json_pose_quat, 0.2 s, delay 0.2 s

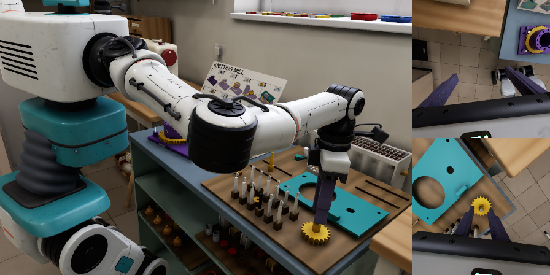R 250 -613 801, 0 0 -100, -91 -41 0, 37. L 399 324 1007, 0 0 -100, 0 -100 0, 128. Base. Camera -358 -750 1236, 73 55 -41, 61 -79 1
{"right": {"position": [0.250, -0.613, 0.801], "rotation": [0.001, -0.839, 0.544, 0.000], "gripper": 0.037}, "left": {"position": [0.399, 0.324, 1.007], "rotation": [0.000, -1.000, 0.000, 0.000], "gripper": 0.128}, "base": [0.000, 0.000, 0.000]}

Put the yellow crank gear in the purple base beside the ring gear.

{"right": {"position": [0.249, -0.613, 0.778], "rotation": [0.001, -0.839, 0.544, -0.001]}}
